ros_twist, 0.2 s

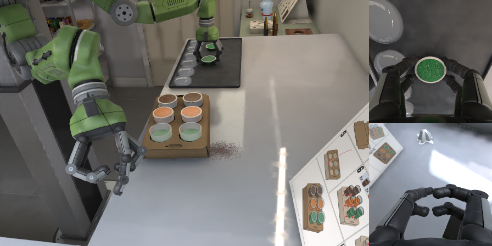R 411 -528 181, 35 -61 -71, -87 -50 0, 0, tips 0 0 147, 18 11 108, -18 11 108, -18 -11 108. L 461 351 22, 0 0 -100, 100 1 0, 38, tips 19 28 146, 18 -26 146, -18 -26 146, -18 26 146. Base. Camera 618 -856 545, -20 80 -56, 98 17 -9

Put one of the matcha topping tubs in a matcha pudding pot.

right_twist: {linear: {x: 0.000, y: 0.000, z: 0.000}, angular: {x: 0.00, y: 0.00, z: 0.00}}
right_gripper: {position: 0.000}
right_thumb: {thumb_x: 0.000, thumb_y: 0.000, thumb_z: 0.000}
right_index: {index_x: 0.000, index_y: 0.000, index_z: 0.000}
right_middle: {middle_x: 0.000, middle_y: 0.000, middle_z: 0.000}
right_ring: {ring_x: 0.000, ring_y: 0.000, ring_z: 0.000}
left_twist: {linear: {x: -0.002, y: -0.012, z: 0.078}, angular: {x: 0.00, y: 0.00, z: 0.00}}
left_gripper: {position: 0.036}
left_thumb: {thumb_x: 0.000, thumb_y: 0.000, thumb_z: 0.000}
left_index: {index_x: 0.000, index_y: -0.008, index_z: 0.007}
left_middle: {middle_x: 0.000, middle_y: 0.000, middle_z: 0.000}
left_ring: {ring_x: 0.000, ring_y: 0.006, ring_z: 0.006}
cmd_vel: {linear: {x: 0.000, y: 0.000}, angular: {z: 0.00}}
